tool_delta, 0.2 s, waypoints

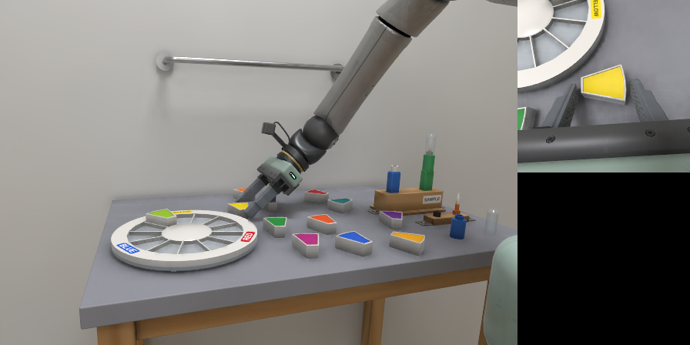R -22 209 713, -70 68 -22, -30 0 95, 62. Camera 1009, 0 19 98, 100 -2 0

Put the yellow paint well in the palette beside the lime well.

R505499501500489500500
